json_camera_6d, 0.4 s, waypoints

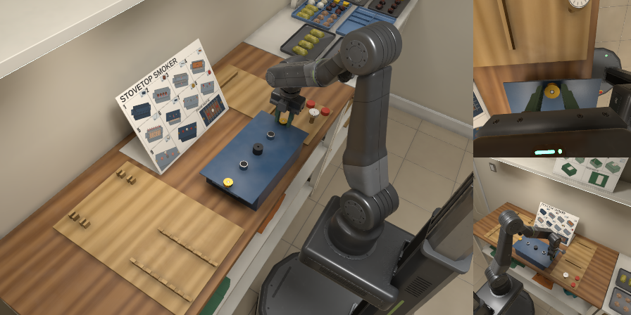R 166 -130 1371, -7 66 75, 85 43 -31, 36. Base. Camera 1036, 7 -66 -75
{"arm": {"position": [0.166, -0.130, 1.371], "rotation": [0.527, -0.614, 0.588, 0.847, 0.434, -0.306], "gripper": 0.036}, "base": [0.000, 0.000, 0.000]}

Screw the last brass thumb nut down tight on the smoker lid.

{"arm": {"position": [0.166, -0.131, 1.371], "rotation": [-0.312, -0.727, 0.612, 0.948, -0.195, 0.253], "gripper": 0.036}, "base": [0.000, 0.001, 0.000]}
